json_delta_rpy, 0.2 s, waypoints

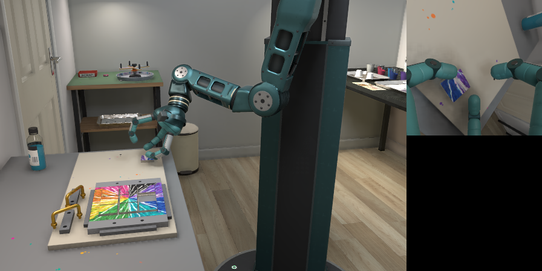R 134 -425 756, 36 -62 -70, -56 -74 36, 50, tips 0 -33 138, 29 16 138, -29 17 138. Base. Camera 1083 68 1150, -90 -29 -32, -30 95 -1

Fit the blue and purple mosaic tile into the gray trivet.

{"arm": {"position": {"x": -2.2, "y": -0.4, "z": -3.0}, "rotation": {"roll": 0.9, "pitch": -0.1, "yaw": -0.2}, "thumb": {"thumb_x": 0.0, "thumb_y": 0.0, "thumb_z": -0.1}, "index": {"index_x": -0.7, "index_y": -0.4, "index_z": -0.8}, "middle": {"middle_x": -0.2, "middle_y": -0.5, "middle_z": 0.1}}, "base": {"forward": 0.2, "left": 0.0, "turn_left": 0.0}}
